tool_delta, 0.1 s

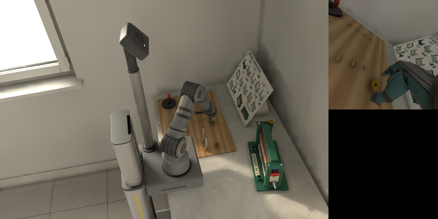R 121 1489 1502, 0 100 0, 39 0 92, 35, tips 13 7 105, 13 72 106, 5 36 62. Base. Camera 2283, -8 67 73, 99 12 0

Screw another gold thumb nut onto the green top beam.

R497508513500500499494t500503500i500496500m500500500
